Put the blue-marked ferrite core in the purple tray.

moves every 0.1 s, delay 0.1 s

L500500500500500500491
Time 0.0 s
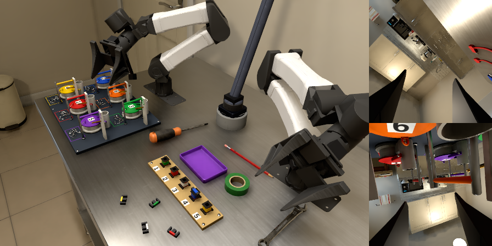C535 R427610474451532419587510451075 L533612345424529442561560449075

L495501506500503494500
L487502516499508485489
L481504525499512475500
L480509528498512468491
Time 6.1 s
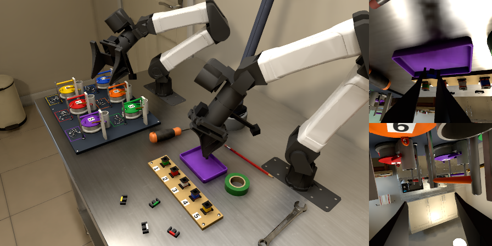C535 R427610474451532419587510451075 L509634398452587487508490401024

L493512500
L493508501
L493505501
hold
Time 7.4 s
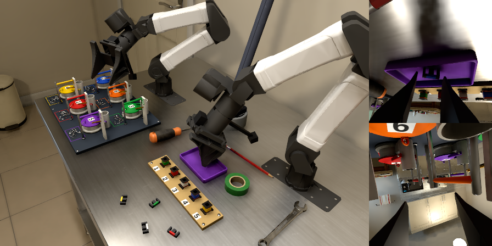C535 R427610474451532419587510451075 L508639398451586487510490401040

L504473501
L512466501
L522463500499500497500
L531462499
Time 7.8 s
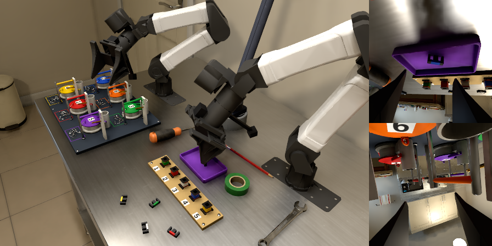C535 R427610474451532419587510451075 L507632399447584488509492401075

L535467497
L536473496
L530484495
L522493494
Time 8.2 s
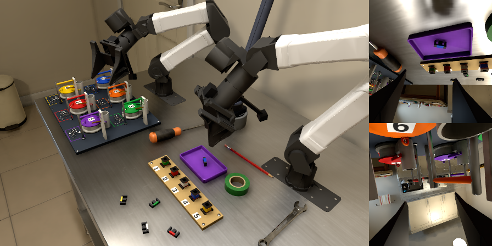C535 R427610474451532419587510451075 L512620400446583490507493400075

hold
hold
hold
hold
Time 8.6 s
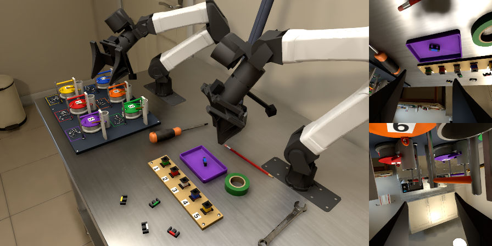C535 R427610474451532419587510451075 L517619399450586488508491401075

hold
hold
hold
hold
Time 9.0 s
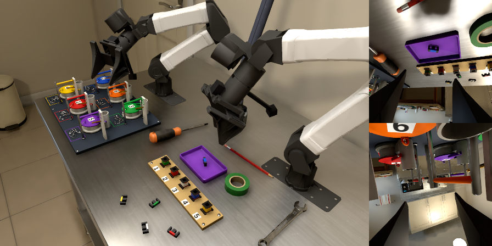C535 R427610474451532419587510451075 L518619399450586488508491401075

hold
hold
hold
hold
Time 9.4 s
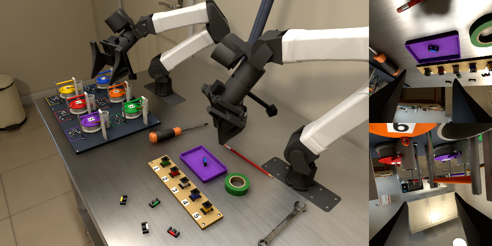C535 R427610474451532419587510451075 L518619399450586488508491401075

done
